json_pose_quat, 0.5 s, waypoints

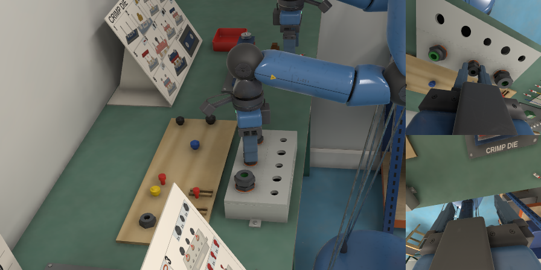R 315 -159 130, 0 0 -100, 0 -100 0, 94. L 371 227 72, -1 0 -100, -23 97 0, 26. Base. Camera 181 1307 857, 22 -80 -55, -97 -21 -8
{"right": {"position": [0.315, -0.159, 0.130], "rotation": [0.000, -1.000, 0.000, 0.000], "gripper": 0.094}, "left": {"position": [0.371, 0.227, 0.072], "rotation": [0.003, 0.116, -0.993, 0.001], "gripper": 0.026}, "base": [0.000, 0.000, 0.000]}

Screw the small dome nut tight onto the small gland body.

{"right": {"position": [0.315, -0.158, 0.130]}, "left": {"position": [0.371, 0.228, 0.072], "rotation": [0.002, 0.219, -0.976, 0.000], "gripper": 0.036}}
